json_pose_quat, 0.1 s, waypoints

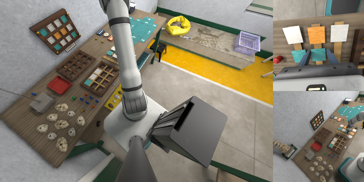R 461 -303 840, 0 0 -100, -17 98 0, 55. Base. Camera -38 104 1486, 26 -32 -91, -77 -63 0
{"arm": {"position": [0.461, -0.303, 0.840], "rotation": [0.002, -0.087, 0.996, 0.001], "gripper": 0.055}, "base": [0.000, 0.000, 0.000]}

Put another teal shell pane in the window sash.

{"arm": {"position": [0.462, -0.304, 0.841], "rotation": [-0.005, -0.083, 0.997, 0.000], "gripper": 0.044}, "base": [0.000, 0.000, 0.001]}
